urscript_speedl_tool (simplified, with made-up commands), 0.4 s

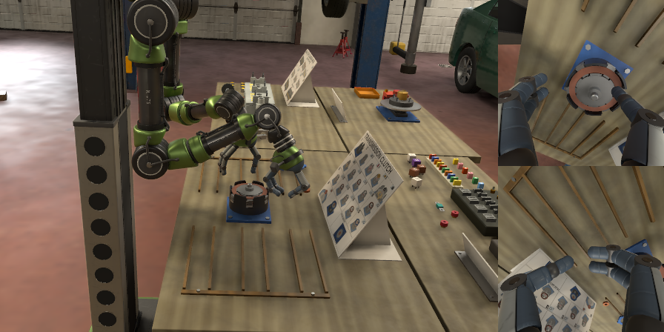R 137 643 1287, 0 100 0, -88 0 48, 19, tips 0 -18 130, 12 17 131, -12 18 131. L 1 685 1554, -11 99 -5, 90 12 41, 96, tips 0 56 146, 12 -57 147, -12 -57 147. Base. Camera 1650, 2 40 92, 100 -5 0

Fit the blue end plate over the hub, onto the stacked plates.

right: speedl(in_tool([0.000, 0.000, 0.000, 0.00, 0.00, 0.00]), a=5)
right: rq_move(218)
right: set_thumb([0.000, 0.000, 0.000])
right: set_index([0.000, 0.000, 0.000])
right: set_middle([0.000, 0.000, 0.000])
left: speedl(in_tool([-0.033, 0.024, -0.005, 0.00, 0.00, 0.00]), a=5)
left: rq_move(60)
left: set_thumb([0.000, 0.000, 0.000])
left: set_index([0.000, 0.000, 0.000])
left: set_middle([0.000, 0.000, 0.000])
set_base([0.000, 0.000, 0.000])
